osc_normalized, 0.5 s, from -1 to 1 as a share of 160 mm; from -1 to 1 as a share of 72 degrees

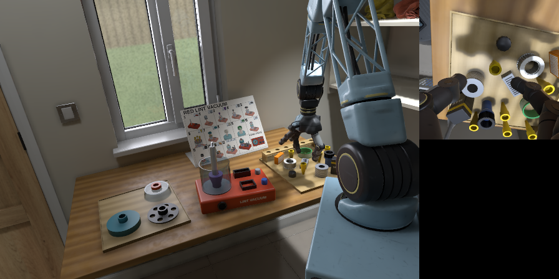R 283 -489 121, 0 0 -100, 81 -59 1, 69, tips 0 -47 176, 30 124 157, 0 45 178, -30 124 157. Base. Camera 119 649 699, 44 -80 -40, -89 -44 -10

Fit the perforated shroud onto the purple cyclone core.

[-0.351, -0.130, -0.201, -0.006, 0.001, -0.109, 0.08, 0.000, 0.000, 0.000, 0.000, 0.000, 0.000, 0.000, 0.000, 0.000, 0.000, 0.000, 0.000, 0.000, 0.000, 0.000]
